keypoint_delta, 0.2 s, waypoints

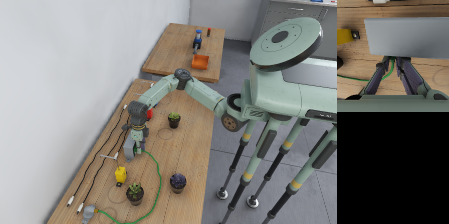R -122 916 710, -1 99 -13, 22 13 97, 15. Base. Camera 975, 2 68 73, 100 -2 0

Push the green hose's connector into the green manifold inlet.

R507502499493502517487498487 B501500500
